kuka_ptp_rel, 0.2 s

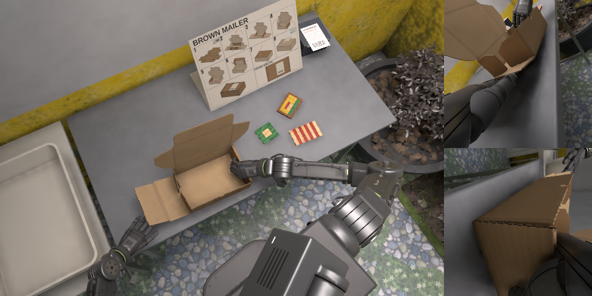R joints -3 53 -37 114 25 -24 -39, 425 -197 810, 65 -14 -75, 23 97 1, 3, tips 8 32 102, 16 49 103, 3 48 104, -10 48 102, -23 48 91. L joints 22 62 -53 101 97 -36 -58, 419 220 820, 7 -13 -99, -38 91 -15, 25, tips 47 -87 63, 23 -120 82, 3 -129 86, -14 -119 85, -33 -103 72. Torso joints 780. Base. Camera 145 100 2050, 28 -22 -93, -62 -78 0

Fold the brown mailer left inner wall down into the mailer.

R: PTP_REL {A1 0.14, A2 -0.68, A3 0.15, A4 0.56, A5 -1.02, A6 -2.50, A7 -0.30}
R: GRIP(0.0)
L: PTP_REL {A1 5.43, A2 -2.47, A3 -0.52, A4 0.79, A5 -1.29, A6 -8.01, A7 1.39}
L: GRIP(25.6)
L: SET_little({little_x 0.1, little_y -0.6, little_z -1.6})
